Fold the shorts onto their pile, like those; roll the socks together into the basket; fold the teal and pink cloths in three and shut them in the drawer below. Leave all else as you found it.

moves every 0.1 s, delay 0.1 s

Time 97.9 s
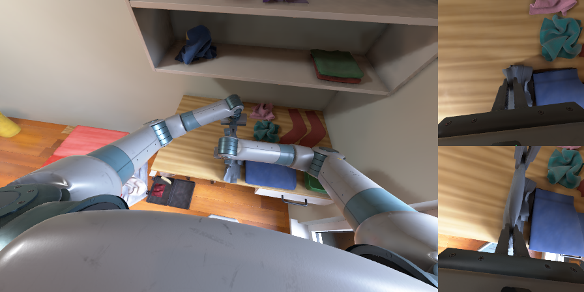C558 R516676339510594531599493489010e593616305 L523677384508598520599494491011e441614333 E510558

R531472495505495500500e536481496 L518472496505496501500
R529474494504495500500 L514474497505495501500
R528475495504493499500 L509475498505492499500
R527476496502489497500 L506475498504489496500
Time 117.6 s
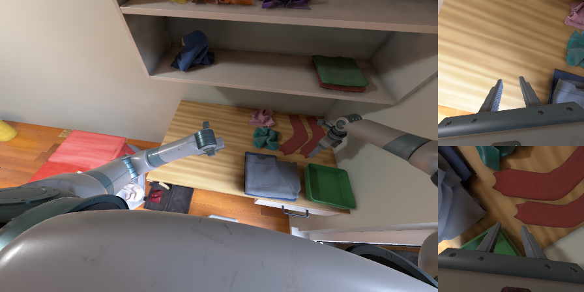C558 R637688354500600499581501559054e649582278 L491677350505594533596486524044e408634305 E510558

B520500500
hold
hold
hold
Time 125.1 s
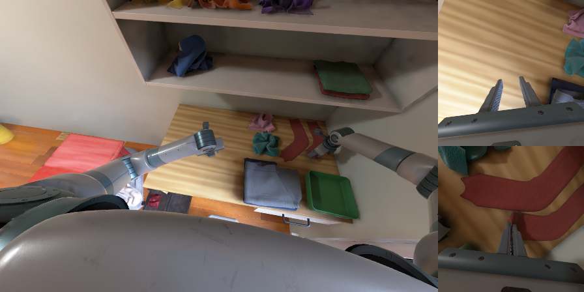C558 R642701360505598519580485558004e648590275 L491677349505594534596486524044e408634305 E510558

R491481507509499499500
R487484507508497498500
R479486509507497498500
R475488511506497497500
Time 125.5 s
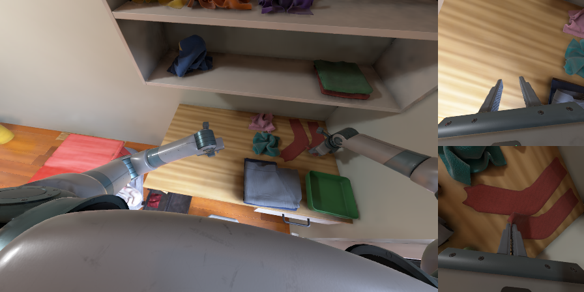C558 R640695363505595530579478557004e651587270 L491677349505594534596486524044e408634305 E510558

R470488513506497497500e496501508
R467489514506496497500
R466490514506496498500
R467491513506496498500
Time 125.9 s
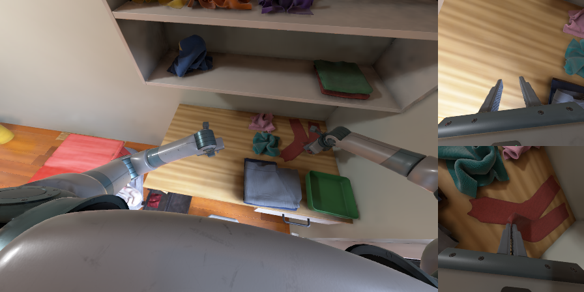C558 R629690367507592538576470558004e650588271 L491677349505594534596486524044e408634305 E510558

R471493511507497498500
R476495508506497498500
R482500503501499499500
R486505498496500501500
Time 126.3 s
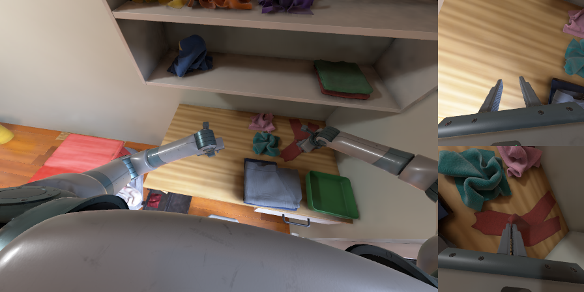C558 R620688371508589544573465558004e649590273 L491677349505594534596486524044e408634305 E510558

R488512494492501502500
R488518491490502502500
R489523489489502502500
R489526487489502502500
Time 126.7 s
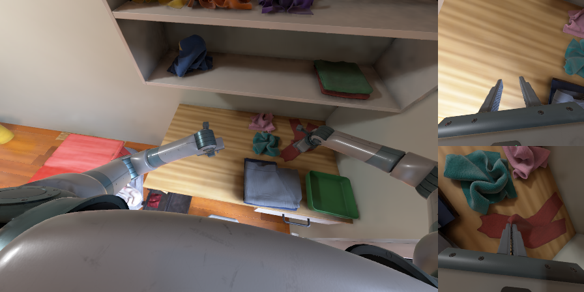C558 R616692370506592538574470560004e646592276 L491677349505594534596486524044e408634305 E510558

R491527486490502502500
R491526486490502502500e485509515
R492522488490502502500
R493518491491502502500
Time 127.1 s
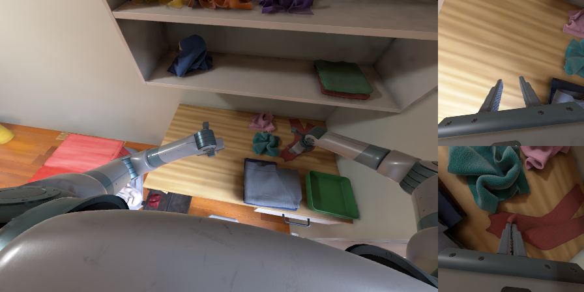C558 R613702366505597526577480561004e642595281 L491677349505594534596486524044e408634305 E510558

R495511493493502502500
hold
hold
hold
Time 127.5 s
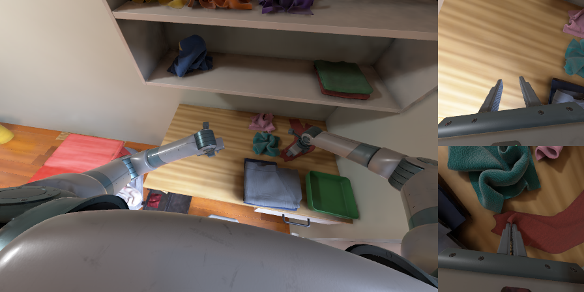C558 R611707363503599517578488561003e638597284 L491677349505594533596486524044e408634305 E510558

hold
R498499499499500500513
R496499497497501499524
R494499496496502499500
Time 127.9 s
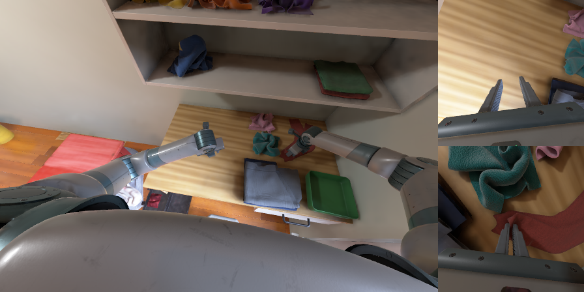C558 R611707363503599516579488561027e638597285 L491677349505594534596486524044e408634305 E510558

R493499495496502499510
R493499494496502500500
R493499494496502500510
R493499494495502500500
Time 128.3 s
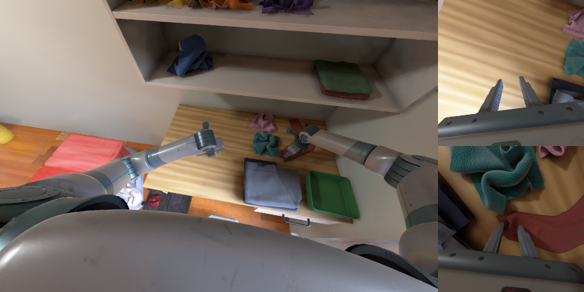C558 R609707362504599512580490560037e637597286 L491677349505594534596486524044e408634305 E510558

R493499495495502500511
R494499496495502499500
R496499497496503499500
R498500498
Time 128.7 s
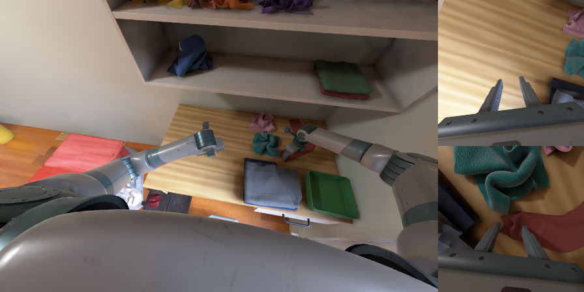C558 R607707360504600506581494558058e634598288 L491677349505594534596486524044e408634305 E510558

R499502498499501500500
R499503499
R499504499
hold
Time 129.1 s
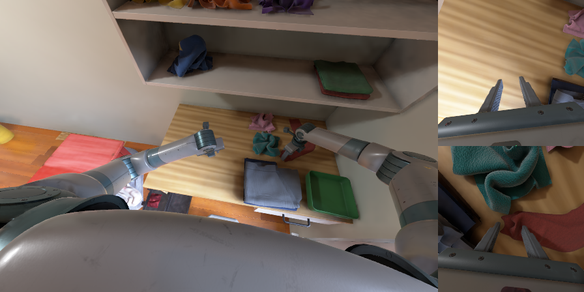C558 R607708360505600503582494557058e633598289 L491677349505594534596486524044e408634305 E510558

hold
hold
hold
R500500499
R500501499
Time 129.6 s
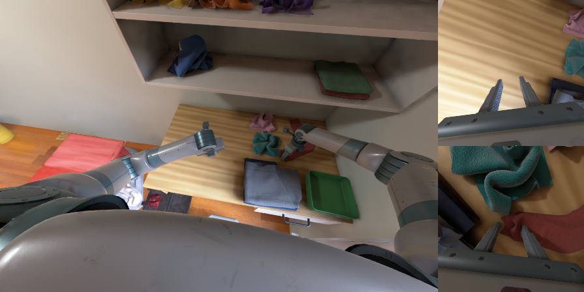C558 R607709360504600503582494557058e633599290 L491677349505594534596486524044e408634305 E510558

R499502499
hold
R499501499
hold
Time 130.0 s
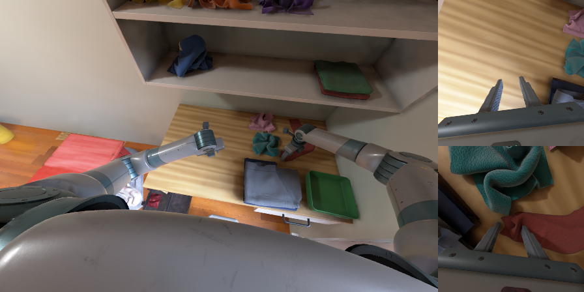C558 R607710360504600503582494557058e632599290 L491677349505594534596486524044e408634305 E510558

R499501499
R499501499
R499502499
R500502499
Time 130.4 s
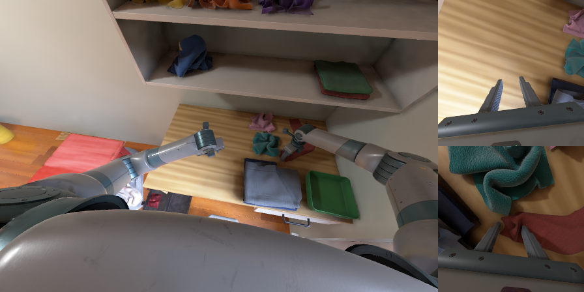C558 R607711360505600503582494557059e632600290 L491677349505594534596486524044e408634305 E510558

R499502498
R500502499500500500493
hold
R502502500500500499488
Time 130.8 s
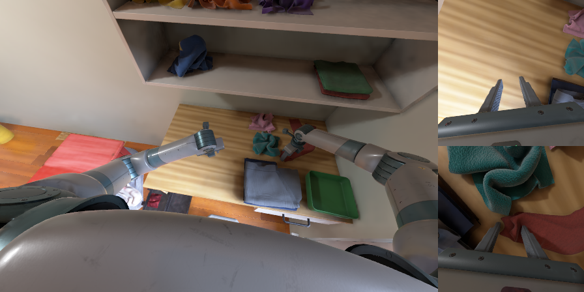C558 R607711360505600504582494557052e632600290 L491677349505594534596486524044e408634305 E510558

R503502501
R503502501500500499493
R504502501
R503502501501500500494
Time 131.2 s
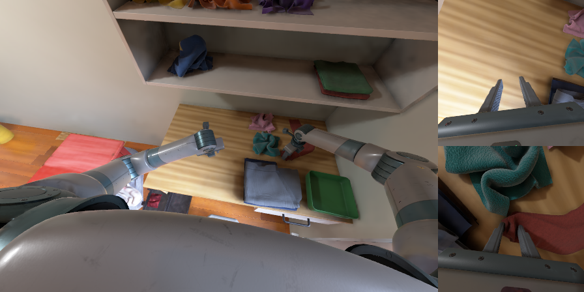C558 R608711361506600504582493557038e632600290 L491677349505594534596486524044e409634305 E510558

R504502501
R504502501500500499494
R504502501500500499500
R503502501500500499494
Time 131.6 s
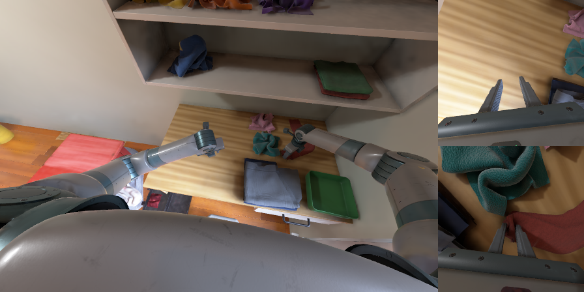C558 R609711362506600505582492557026e632600290 L491677350505594534596486524044e409634305 E510558

R503502501
R503502500500500499493
R504502501
R503502500500500499496
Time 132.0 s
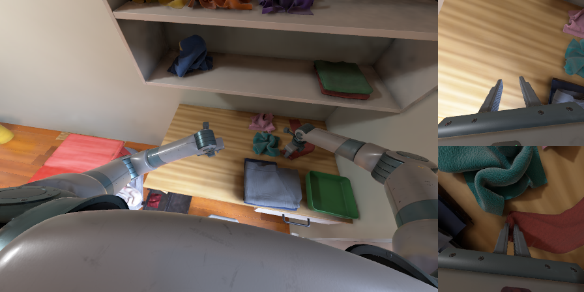C558 R610711363508600505582491557013e632600291 L491677349505594534596486524044e409634305 E510558

R504502501
R503502501501500499495
R504502501
R503502501
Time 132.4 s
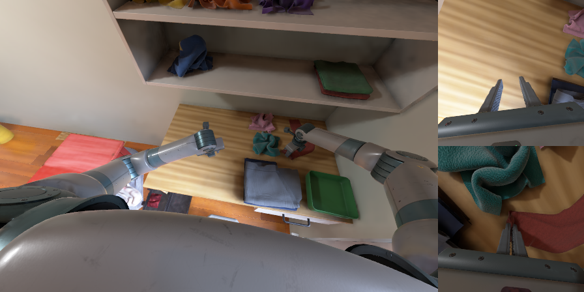C558 R611711364508599506582490557005e631600291 L491677349505594534596486524044e409634305 E510558

R503502500
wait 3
R501503499
hold
hold
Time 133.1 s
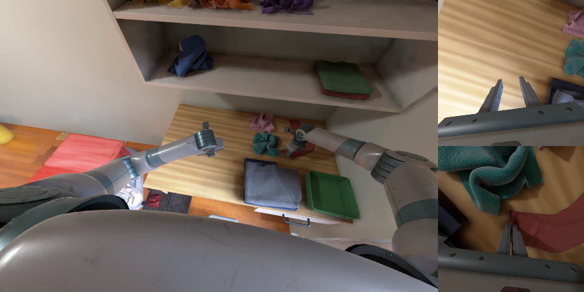C558 R612711364509599506582489556005e631600291 L491677350505594534596486524044e409634305 E510558

hold
R501496499503500498500
R502491499506500496500
R502485500509500495500
R502480500510500495500
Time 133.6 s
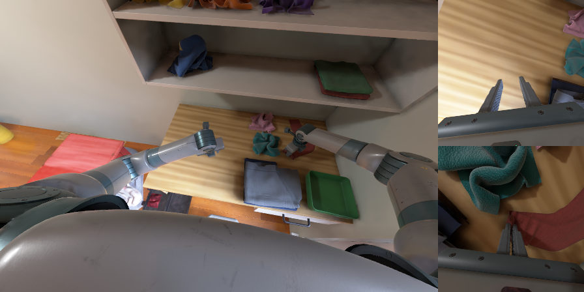C558 R612709364511599510581485556005e633599289 L491677349505594533596486524044e408634305 E510558

R501476499510500495500
R501474499509500495500
R501472500509500495500
R501472500509500495500
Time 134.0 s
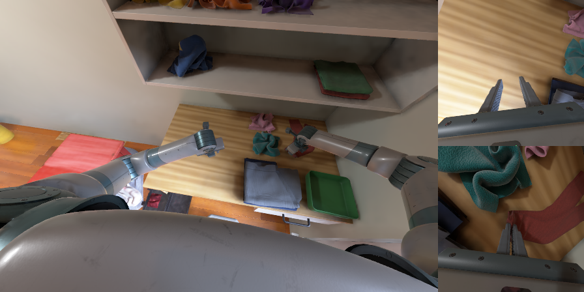C558 R613701364517596522580474554005e638596285 L491677349505594534596486524044e408634305 E510558

R502472500509500495500
R501472500509500495500
R501471499508500494500e508491495
R500471499507500493500e506491498
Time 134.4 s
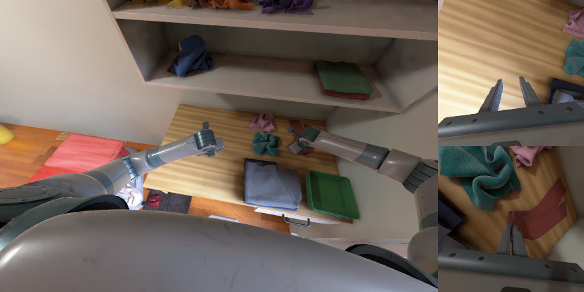C558 R614692364523592532578463550005e643593280 L491677349505594533596486524044e408634305 E510558

R500470498506501492500
R500470498505501492500
R499469498505501492500
R499468499505501492500
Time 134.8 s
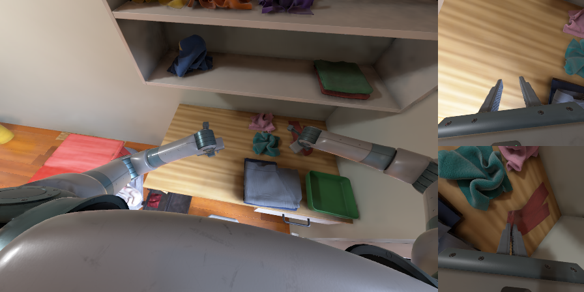C558 R614682364531587538575453547005e645590279 L491677349505594534596486524044e408634305 E510558

R498468499505501492500
R498469499505501492500
R499470499505501492500
R499472499505501492500e499493506
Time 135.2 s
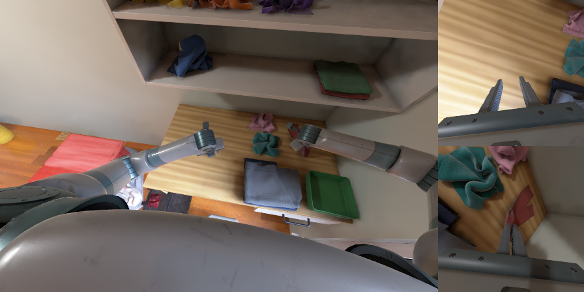C558 R614671364539582543571444543005e646588280 L491677349505594534596486524044e408634305 E510558

R499475499505501492500
R499478499504500493500
R499486499503500495500
hold
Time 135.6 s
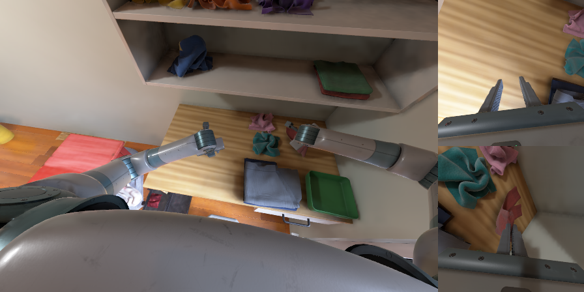C558 R614663364546575547566436539005e646586281 L491677349505594534596486524044e408634305 E510558

hold
hold
hold
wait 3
B494500500
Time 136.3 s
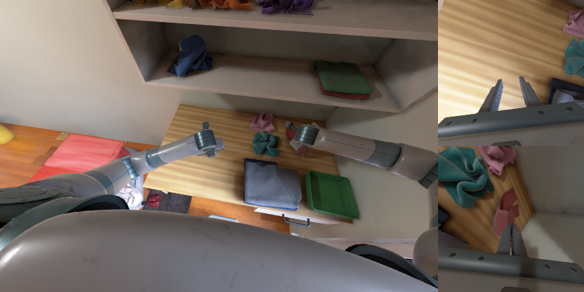C558 R614662364547574548565435538005e646586281 L491677349505594534596486524044e408634305 E510558

B480500500
B464500500
R498495493501500499500 B452500500
B447500500
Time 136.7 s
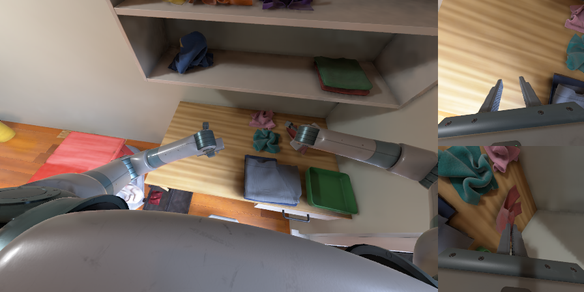C558 R613663362547575547565435539005e646586280 L491677347505594533596486524044e408634304 E510558

B452500500
B465500500
B483500500
hold
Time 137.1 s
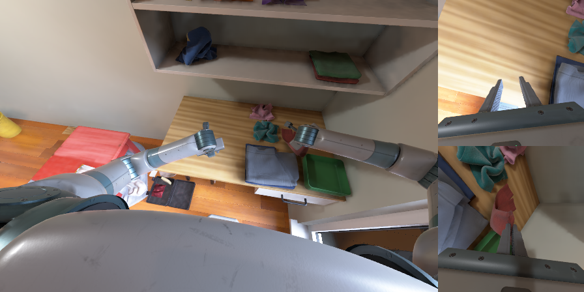C557 R614661366547574548565434538005e646587286 L492676351505594534596486524044e409634310 E510558

hold
hold
hold
hold
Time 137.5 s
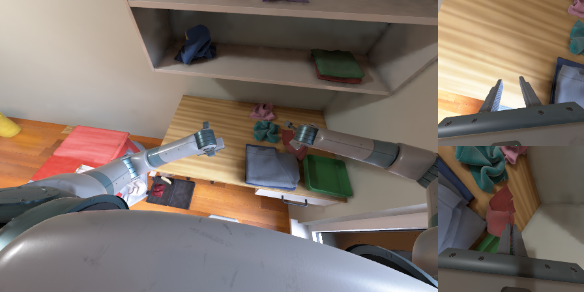C558 R614663363547575547565435539005e645586280 L491677349505594533596486524044e408634303 E510558

hold
hold
hold
hold
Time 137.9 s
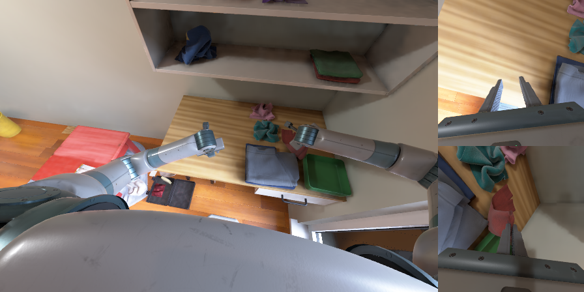C558 R614662364547574548565434538005e646586282 L491677350505594534596486524044e408634306 E510558

hold
hold
R499498498
hold
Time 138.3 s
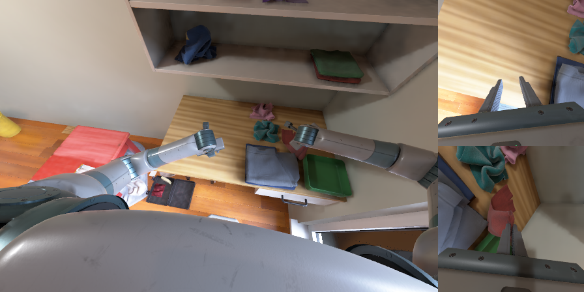C558 R614662364547574547565434538005e645586281 L491677349505594534596486524044e408634305 E510558

hold
hold
R499491501502501500500
R499482503504501500500
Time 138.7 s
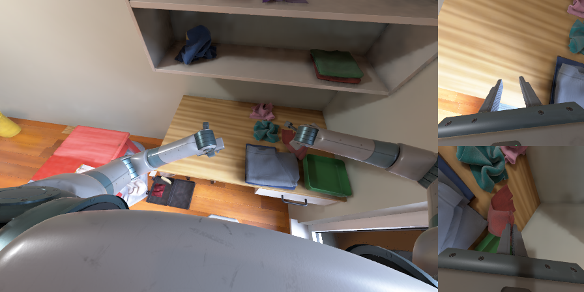C558 R614662364547574547565434538005e645587281 L491677349505594533596486524044e408634305 E510558

R499473505505502500500
R499468507505502500500
R499465508506503500500
R499462509506503499500
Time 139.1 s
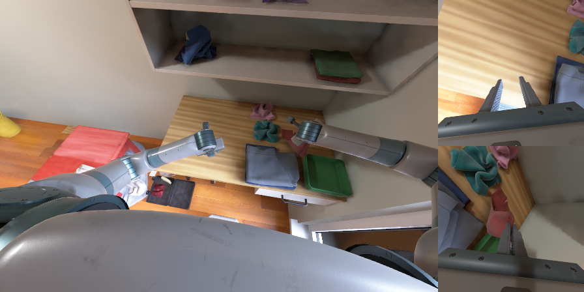C558 R613654366548572551566433533005e646585282 L491677349505594534596486524044e408634305 E510558

R499461509506502499500e501487506
R498459508506502499500e501485507
R498459507506502500500e501483507
R497459507506503500500e501487506
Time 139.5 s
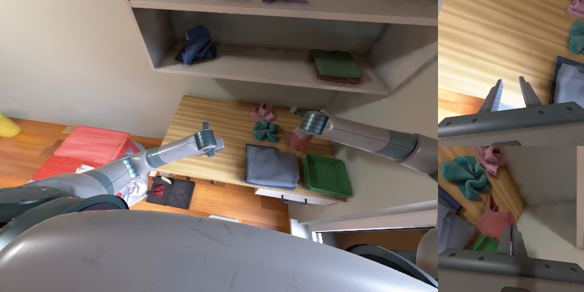C558 R613641369550568554566430527005e647580283 L491677349505594534596486524044e408634305 E510558

R497461505505502500500e500488506
R496464504506503501500e500490505
R495466502508503504500
R493467502510505508500
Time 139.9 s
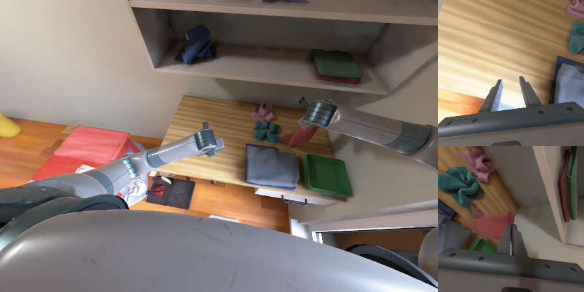C558 R612627371550565557568429520005e648575284 L491677349505594534596486524044e408634305 E510558

R491468500512505511500
R490467500512506512500
R489468499513505512500
R488468499512506512500
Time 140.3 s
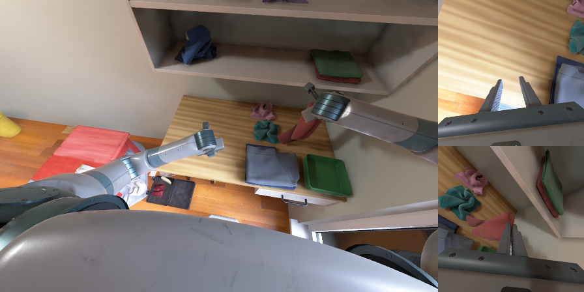C558 R610616372546563563577437507005e649573283 L491677349505594534596486524044e408634305 E510558

R487471499512505513500
R486474500512506513500
R485479500513506512500e501500500
R484483500512506513500e498503502
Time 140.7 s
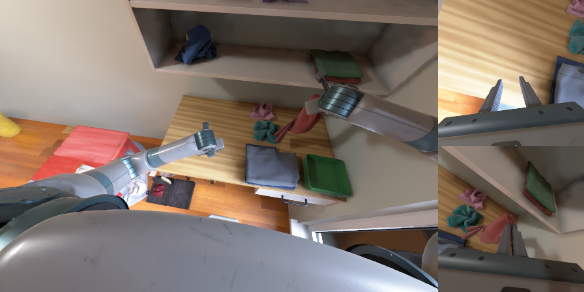C558 R606607372541560569586450493005e650573281 L491677349505594534596486524044e408634305 E510558

R482489499509506515500
R480493499504506518500
R477496499502506519500
R474496499501506520500
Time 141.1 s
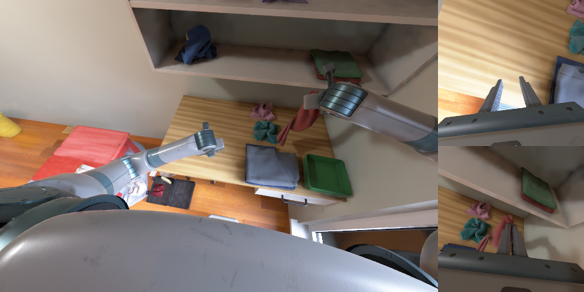C558 R599603372535561571593468482005e649574282 L491677349505594534596486524044e408634305 E510558

R470497499501506520500
R467497499500506521500
R465497500500506521500e488507514
R463497501500505521500e486507515
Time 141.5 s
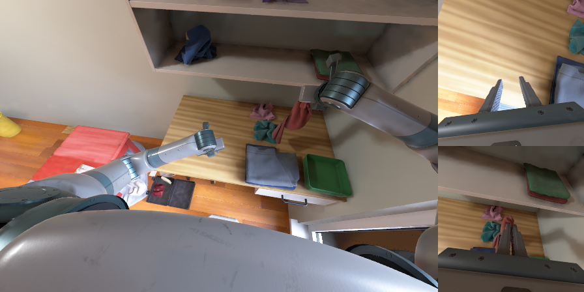C558 R589603372524568569596491475005e646577286 L491677349505594534596486524044e408634305 E510558

R462497501501505520500e485509515
R460497501501505520500e484512515
R459498501500506520500
R457497502500506521500
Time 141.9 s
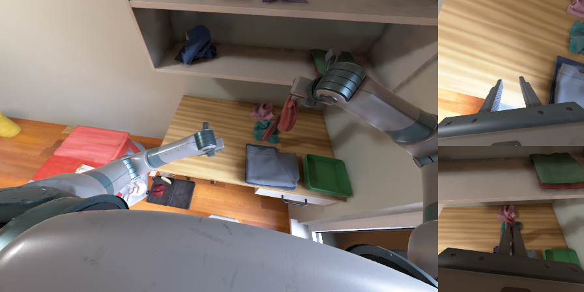C558 R576602373512572568594515469005e642580291 L491677349505594534596486524044e408634305 E510558

R456497502500506521500
R456497502501506521500
R457497502501506520500
R457497501501506520500
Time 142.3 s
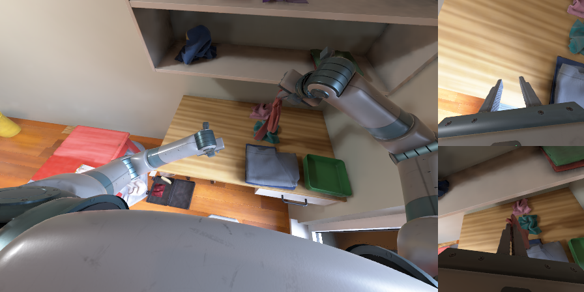C558 R560601374497573568583540461005e632587298 L491677349505594534596486524044e408634305 E510558

R458497502501506520500e478518511
R458497502501506521500
R460497502500506521500
R461496502500505521500
